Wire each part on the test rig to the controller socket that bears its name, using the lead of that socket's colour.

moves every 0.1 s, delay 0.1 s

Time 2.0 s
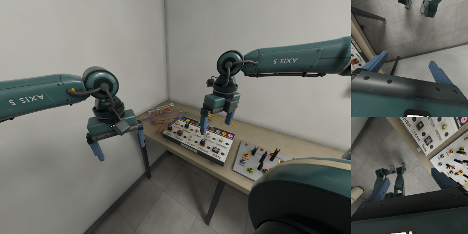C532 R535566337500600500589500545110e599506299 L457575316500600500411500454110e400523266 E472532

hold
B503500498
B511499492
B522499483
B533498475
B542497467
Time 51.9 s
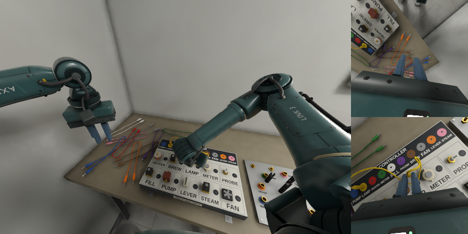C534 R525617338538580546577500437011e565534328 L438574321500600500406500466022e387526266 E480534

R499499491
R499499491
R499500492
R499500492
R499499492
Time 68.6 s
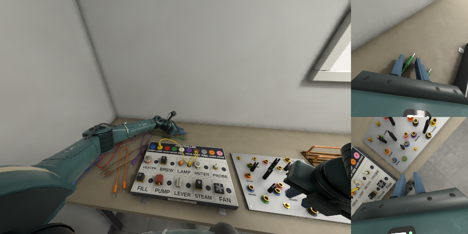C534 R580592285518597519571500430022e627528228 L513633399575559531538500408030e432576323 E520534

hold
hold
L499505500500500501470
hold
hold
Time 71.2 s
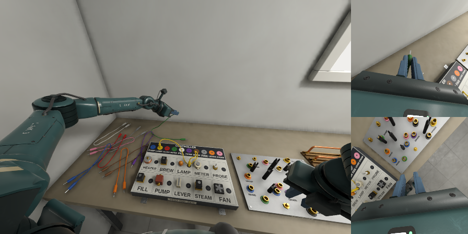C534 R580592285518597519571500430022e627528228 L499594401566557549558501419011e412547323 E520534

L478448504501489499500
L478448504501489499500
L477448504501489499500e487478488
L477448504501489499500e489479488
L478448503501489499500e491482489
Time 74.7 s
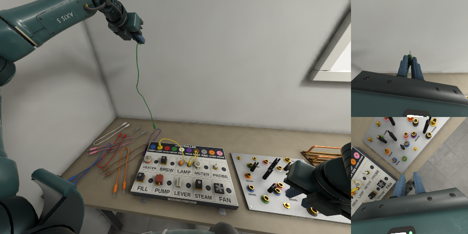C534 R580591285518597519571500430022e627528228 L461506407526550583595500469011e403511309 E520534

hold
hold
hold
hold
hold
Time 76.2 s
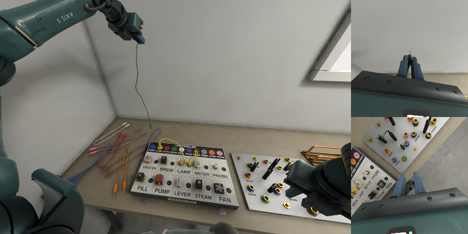C534 R580591285518597519571500430022e627528228 L461506407526550583595500469011e403511309 E520534

hold
hold
hold
hold
hold
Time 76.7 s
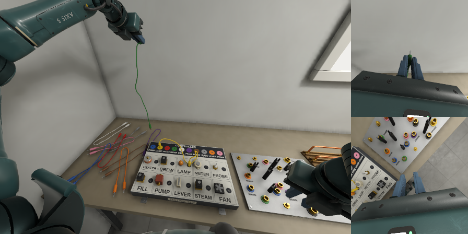C534 R580591285518597519571500430022e627528228 L461506407526550583595500469011e403511309 E520534

hold
hold
hold
hold
hold
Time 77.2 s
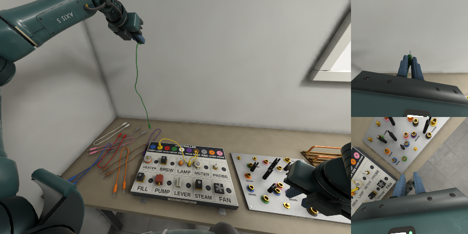C534 R580591285518597519571500430022e627528228 L461506407526550583595500469011e403511309 E520534

hold
hold
hold
hold
hold
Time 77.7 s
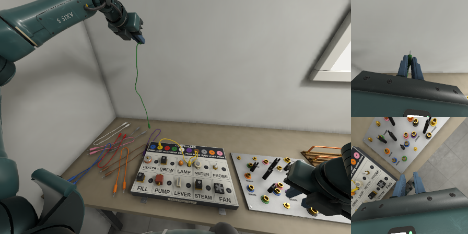C534 R580591285518597519571500430022e627528228 L461506407526550583595500469011e403511309 E520534

hold
hold
L509503504502503499500
L520507509504507498500e504503504
L535514515507513496500e507508510
L546519520509518495500
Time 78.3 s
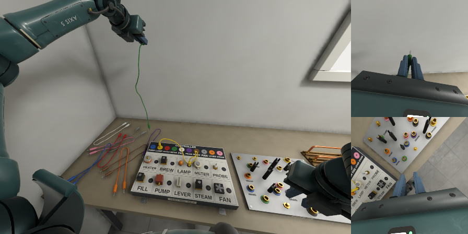C534 R580591285518597519571500430022e627528228 L465507408531547583594500465011e403512310 E520534

L546525520510519495500
L539530515509516496500
L525535505507513501500
L514538495505511507500
L509536483506514517500
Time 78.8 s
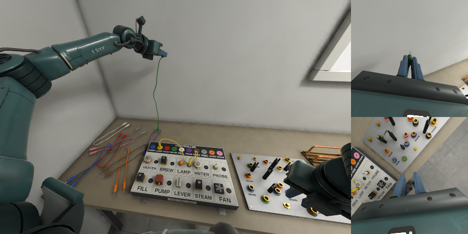C534 R580592285518597519571500430022e627528228 L485522416557533575579503439011e408522318 E520534

L508534473507519526500
L509533467508523532500
L509532465509525534500
L508532464510525535500e498495497
L507533464510525535500
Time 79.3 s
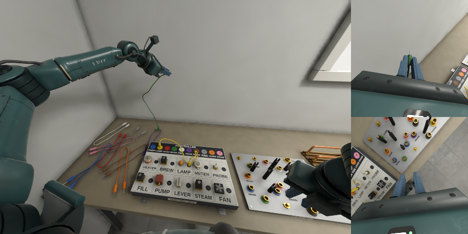C534 R580592285518597519571500430022e627528228 L490539404562549561548538421011e404526317 E520534

L507532465510525535500
L506532466509525535500
L506531467509525535500
L505531467510525535500e513487503
L505530467510525535500
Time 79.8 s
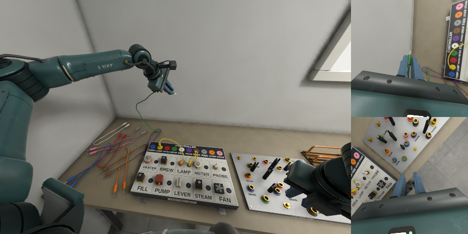C534 R580591285518597519571500430022e627528228 L494559383543578546466561428011e407523317 E520534

L504530467510524535500
L505529469509524534500
L505529470509524534500
L505530471509523532500e532488507
L504532475508520528500e533491507
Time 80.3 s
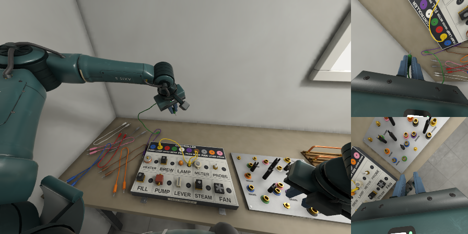C534 R580591285518597519571500430022e627528228 L496575365510586550409528469011e418516320 E520534

L503538483505514519500
L502546491503507510500
L501552496501503504500
L500552499
L500546500
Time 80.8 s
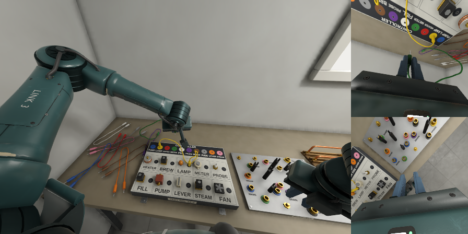C534 R580591285518597519571500430022e627528228 L497595357495582558400500492011e432520326 E520534

L500536499
L500524500
L500513500
L500505500
hold
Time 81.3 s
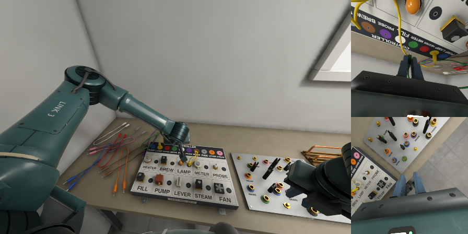C534 R580591285518597519571500430022e627528228 L497615357495582557400500492011e436530329 E520534

hold
hold
hold
L499501500
L499503500
L498505499
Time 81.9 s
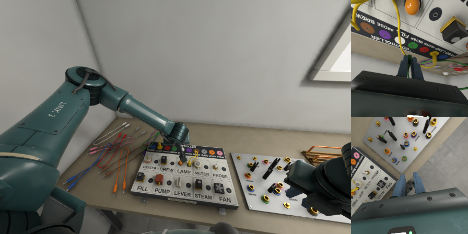C534 R580591285518597519571500430022e627528228 L497616357495582557400500492011e436530329 E520534

L498505499
L498504499
L498504500
L499505500
L499505500
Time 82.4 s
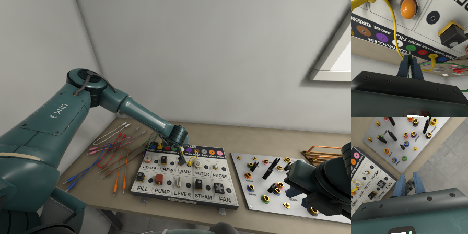C534 R580591285518597519571500430022e627528228 L496618357495582557400500492011e436531329 E520534

L500504500
L500504500
L500505499
L500505499
L500505500
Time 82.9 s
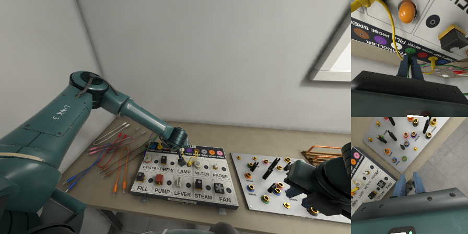C534 R580591285518597519571500430022e627528228 L496620357495582557400500492011e436533330 E520534

L500504500
hold
L500503500
hold
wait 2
L500504500
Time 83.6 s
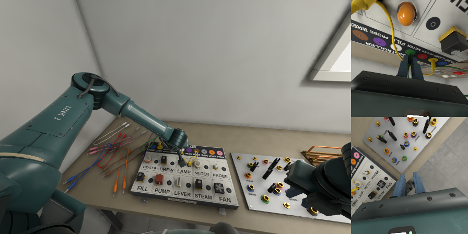C534 R580591285518597519571500430022e627528228 L496621357495582558400500492011e437534330 E520534

L500505500
L500506499
L500507499
L500509499e498510501
L499510499e496512501
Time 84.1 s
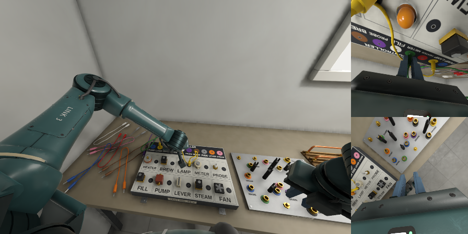C534 R580591285518597519571500430022e627528228 L496623357495581558400500492011e438535330 E520534

L499511499e496512501
L499511499e498513500
L499511499e498512500
L499512498
hold
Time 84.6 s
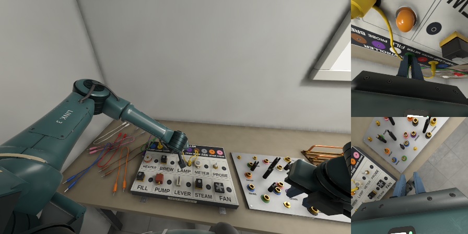C534 R580590285518597519571500430022e627528228 L496623357495580559400500492011e436539331 E520534

hold
hold
L499506499499500500500
L500501500500500500510
L500500500499500500506
hold
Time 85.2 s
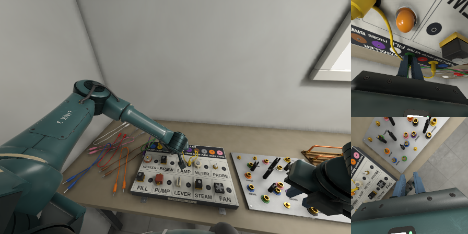C534 R580591285518597518571500430022e627528228 L496623357495580560400500492011e436539330 E520534

hold
hold
hold
hold
hold
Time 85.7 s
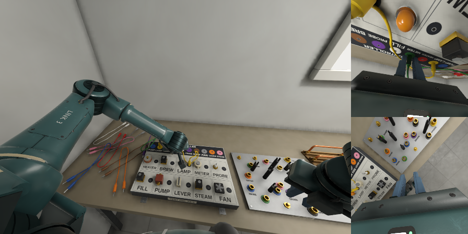C534 R580591285518597519571500430022e627528228 L496623357495580559400500492017e435539330 E520534

L500499500
L500496498
L501492496
L501484492
L501475490
L501465490
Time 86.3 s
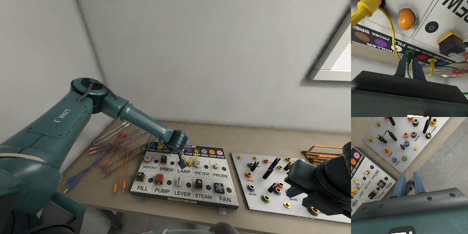C534 R580591285518597519571500430022e627528228 L496621355495581559400500492017e435536330 E520534

L500458491
L500454494
L501455497500500500505
L500466499e495479494
L500480500
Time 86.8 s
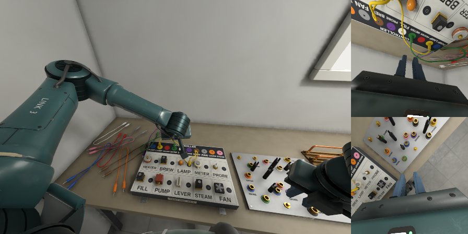C534 R580591285518597519571500430022e627528228 L497597351496580559400501492018e430524327 E520534

L500491501
hold
hold
hold
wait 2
L498494502499497496527
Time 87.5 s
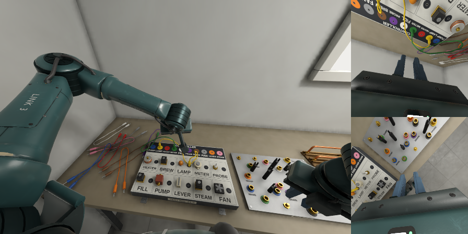C534 R580592285518597519571500430022e627528228 L497592351495580559400500492022e429521326 E520534

L495486506496492490500
L491477511493486483500
L489472516491480477500
L487473518490477474500
L487478519489475473500
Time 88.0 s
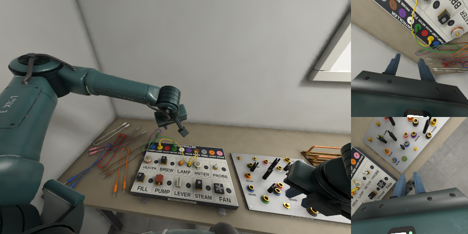C534 R580592285518597519571500430022e627529228 L494585354502585553405518476048e417522322 E520534

L487485519489474474500
L487491520489474475500
L486497521489473475500
L485503521489472475500e480513489
L485511522489470474500e481514489
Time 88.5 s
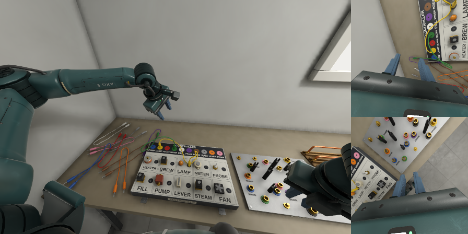C534 R580592285518597519571500430022e627528228 L486575366525588540451547427049e402529316 E520534

L485518523489469474500
L484527524490469475500
L483534525490469475500
L483541525490469475500
L484546525491470476500
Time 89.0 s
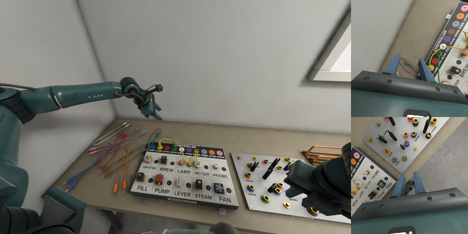C534 R580591285518597519571500430022e627528228 L479585378542581541516538409049e394538311 E520534

L485551523493473479500
L485553520494476481500e503517503
L488550515495481485500
L491543511497487490500
L494531505499493495500
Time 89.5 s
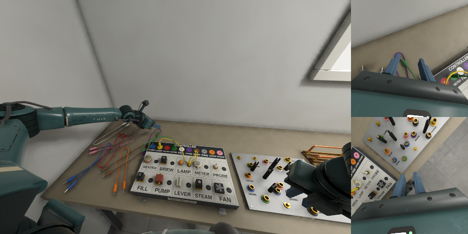C534 R580591284518597519571500430022e627528228 L470613391549569554571505430049e394548311 E520534

L497517501500497498500
L499507500
hold
hold
hold
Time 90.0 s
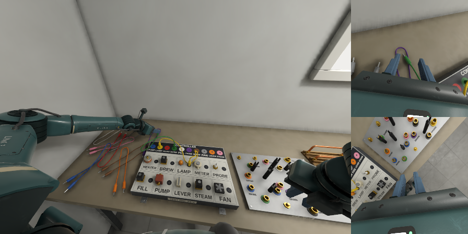C534 R580591285518597519571500430022e627528228 L468623392548567557576500435049e395552312 E520534

L501499501498494500480
L501498502496487500500
L501498503494480500500
L502497504493476500500
L503501505493477500500
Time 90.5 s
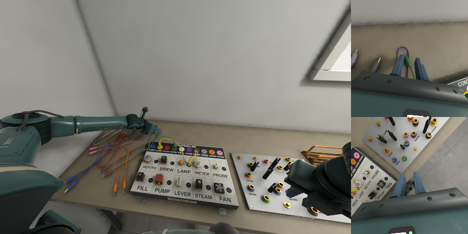C534 R580591285518597519571500430022e627528228 L468622393535571561588496453029e396555313 E520534

L503507504495481500500
L502515504497489500500
L501521503e510506505
L501520500
L501516497
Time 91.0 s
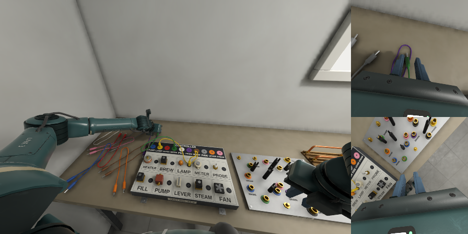C534 R580591285518597519571500430022e627528228 L469628395521575562597494475029e403559317 E520534

L500510498
L500505499
hold
L500501499500500500471
L500500500
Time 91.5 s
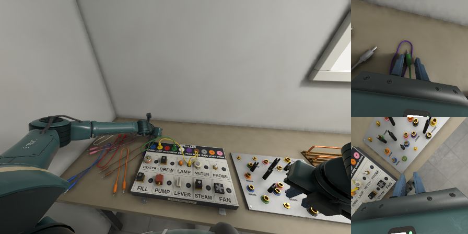C534 R580591285518597519571500430022e627528228 L470633394521575562597494475029e404561317 E520534

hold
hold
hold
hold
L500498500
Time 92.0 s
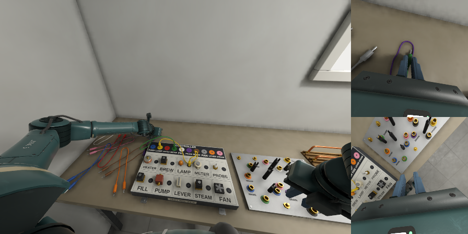C534 R580591285518597519571500430022e627528228 L470633394521575562597494475011e404562317 E520534

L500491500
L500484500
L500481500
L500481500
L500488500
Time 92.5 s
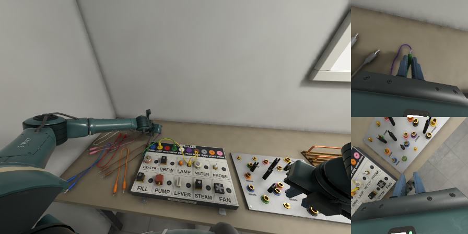C534 R580591285518597519571500430022e627528228 L470627394521575562597494475011e403559317 E520534

hold
hold
hold
hold
L502492497500502503500
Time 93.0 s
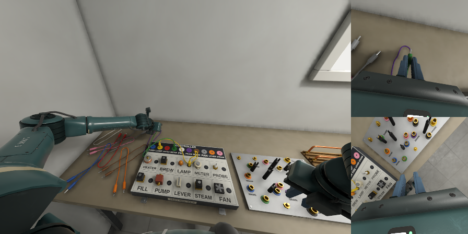C534 R580591285518597519571500430022e627528228 L470624394521575562597494475011e402558316 E520534

L506481494501506506500
L511466489502511510500e497482501
L516455484503516514500e498476502
L520449480503520517500e502475504
L522448478504522520500e504474505
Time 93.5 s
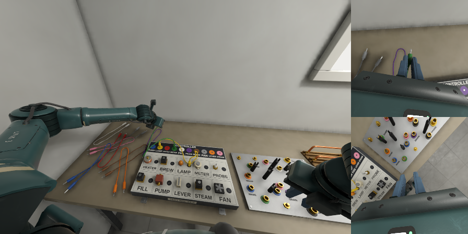C534 R580591285518597519571500430022e627528228 L475608388520576562589512456011e401551317 E520534

L524448476505523522500
L526450475505525523500
L527454474504526524500
L528456473505528525500
L529460471505530526500
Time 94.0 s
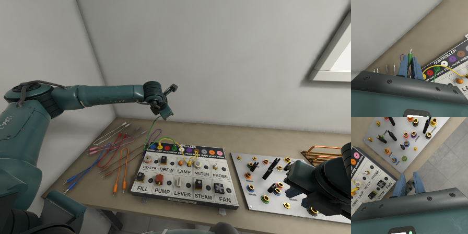C534 R580591285518597518571500430022e627528228 L489581375515578561547548426011e407537320 E520534

L530465469506531528500
L531472469506531529500e532469506
L532479469506532529500
L532488469506532529500
L532496469506532529500
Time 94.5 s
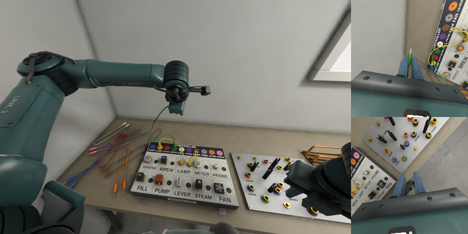C534 R580591285518597518571500430022e627528228 L505565358510577563469562428011e423522324 E520534

L533504469506532528500
L533511468506532528500
L532519468506532529500
L532527469506532529500
L531535471505531527500e549500496
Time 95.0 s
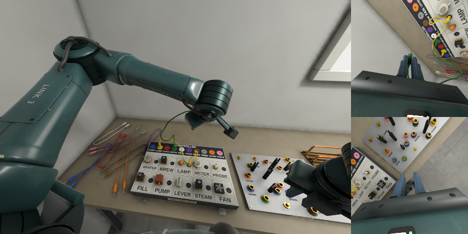C534 R580591285518597519571500430022e627528228 L523570340507574567410533473011e446514325 E520534

L528541474505528524500
L520547480504520518500
L512552487502513511500
L505553494501506505500
L500552497500502501500
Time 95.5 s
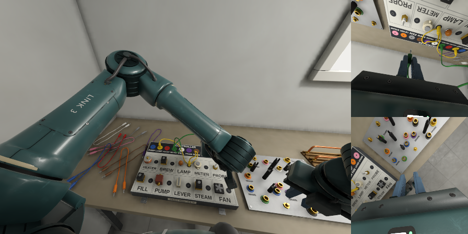C534 R580592285518597519571500430022e627528228 L534593329509572569401501512011e469520323 E520534

L498546498
L498537499
L499525500
L500514500
L500505500
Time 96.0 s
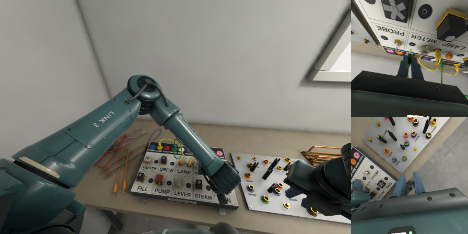C534 R580592285518597519571500430022e627528228 L533616329509572569401500513011e475534324 E520534

hold
hold
L500501500
L500502500
L499504501
L499505501
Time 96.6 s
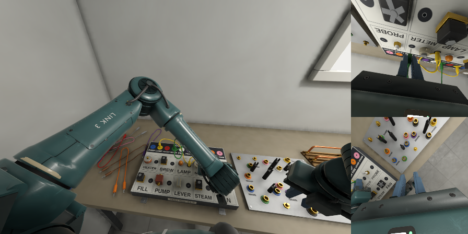C534 R580592285518597519571500430022e627528228 L533617329509572569401500513011e476535324 E520534

L500505500
L500504500
L500504500
L500505500
L500505500
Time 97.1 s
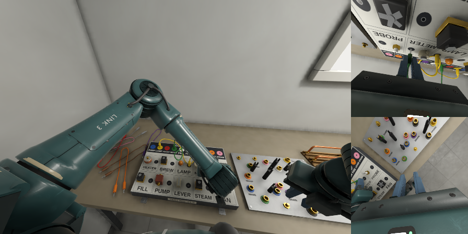C534 R580592285518597519571500430022e627528228 L533620329509572569401500513011e476537324 E520534

L500506499
L500505499
hold
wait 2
L500504499
L500506499
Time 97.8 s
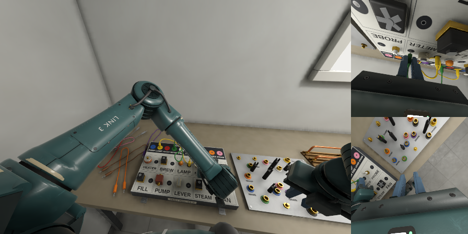C534 R580592285518597519571500430022e627529228 L533621329509571570401500513011e477538324 E520534

L500507498
L500507498
L500509498
L499510498
L499512498
